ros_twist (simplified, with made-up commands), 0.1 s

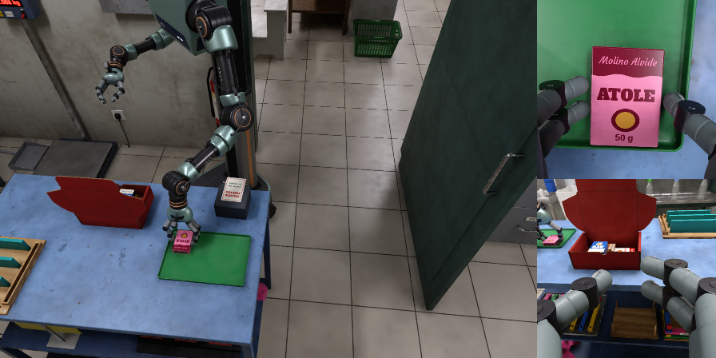R 420 -105 235, 61 76 -21, 78 -63 0, 24, tips 0 -21 146, 12 20 147, -12 20 147. L 491 542 32, 23 23 -95, 71 -71 0, 63, tips 0 40 146, 12 -39 147, -12 -40 147. Base. Camera 696 1332 1248, -39 -51 -77, -78 62 -2

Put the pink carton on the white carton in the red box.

right_twist: {linear: {x: 0.000, y: 0.000, z: 0.000}, angular: {x: 0.00, y: 0.00, z: 0.00}}
right_gripper: {position: 0.024}
right_thumb: {thumb_x: 0.000, thumb_y: 0.000, thumb_z: 0.000}
right_index: {index_x: 0.000, index_y: 0.000, index_z: 0.000}
right_middle: {middle_x: 0.000, middle_y: 0.000, middle_z: 0.000}
left_twist: {linear: {x: 0.000, y: 0.000, z: 0.000}, angular: {x: 0.00, y: 0.00, z: 0.00}}
left_gripper: {position: 0.054}
left_thumb: {thumb_x: 0.000, thumb_y: -0.015, thumb_z: 0.000}
left_index: {index_x: 0.000, index_y: 0.013, index_z: 0.000}
left_middle: {middle_x: 0.000, middle_y: 0.014, middle_z: 0.000}
cmd_vel: {linear: {x: 0.000, y: 0.000}, angular: {z: 0.00}}
